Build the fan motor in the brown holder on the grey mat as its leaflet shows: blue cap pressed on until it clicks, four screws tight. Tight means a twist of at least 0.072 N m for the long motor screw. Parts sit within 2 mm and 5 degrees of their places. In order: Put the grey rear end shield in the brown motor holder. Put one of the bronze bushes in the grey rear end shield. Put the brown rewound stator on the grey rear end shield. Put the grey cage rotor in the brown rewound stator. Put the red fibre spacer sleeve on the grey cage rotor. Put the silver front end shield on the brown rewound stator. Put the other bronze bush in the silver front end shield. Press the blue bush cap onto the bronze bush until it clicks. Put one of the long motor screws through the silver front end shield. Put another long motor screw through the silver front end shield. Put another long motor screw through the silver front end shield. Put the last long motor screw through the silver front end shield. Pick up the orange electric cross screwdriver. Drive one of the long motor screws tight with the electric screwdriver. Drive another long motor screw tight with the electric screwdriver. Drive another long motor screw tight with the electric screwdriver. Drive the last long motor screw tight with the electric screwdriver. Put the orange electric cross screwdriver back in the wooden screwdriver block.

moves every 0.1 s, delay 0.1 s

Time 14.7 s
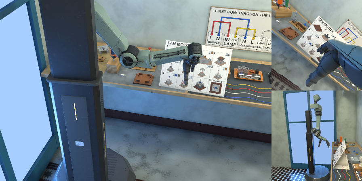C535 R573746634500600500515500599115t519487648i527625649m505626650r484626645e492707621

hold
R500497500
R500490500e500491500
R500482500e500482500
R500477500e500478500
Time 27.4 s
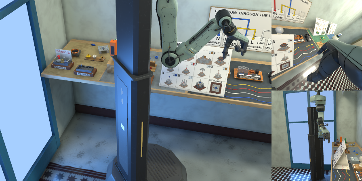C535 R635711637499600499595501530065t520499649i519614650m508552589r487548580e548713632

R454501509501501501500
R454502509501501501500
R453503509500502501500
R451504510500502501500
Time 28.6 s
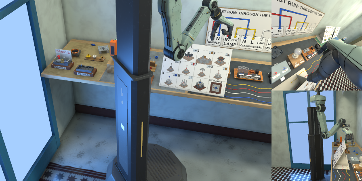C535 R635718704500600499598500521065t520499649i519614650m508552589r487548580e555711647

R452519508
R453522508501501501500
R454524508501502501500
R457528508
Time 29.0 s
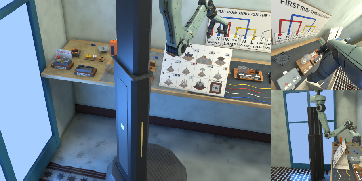C535 R635726726500600499598500519065t520499649i519614650m508552589r487548580e558709656

R460532507500501501500
R463537507500501501500
R466539507
R472543505501501501500
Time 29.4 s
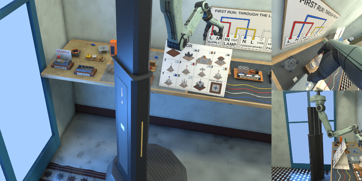C535 R635740744500600499599500517065t520499649i519614650m508552589r487548580e561705666

R478547504
R484550503500501501500
R489551502
R494548502
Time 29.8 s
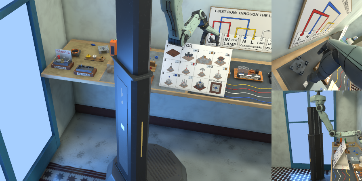C535 R634761755500600499599501515065t520499649i519614650m508552589r487548580e562702672

R499543501
R501532501
R502522501
R502512501
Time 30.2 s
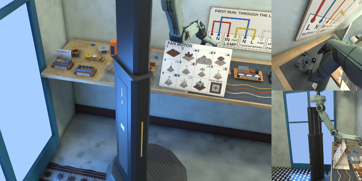C535 R634779758500600499599500515065t520499649i519614650m508552589r487548580e564700676

R502504501
hold
R501500500
hold
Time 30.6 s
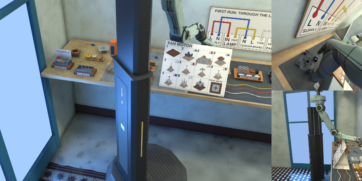C535 R634782757500600500599500515065t520499649i519614650m508552589r487548580e564700677

R501502501
R502504503500501500500
R503505504
R502505503501501500500
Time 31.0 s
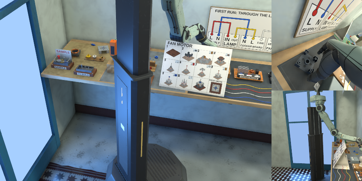C535 R635783757500600500599500514065t520499649i519614650m508552589r487548580e565700677

R502507502
R501508500
R501509500
R500510500
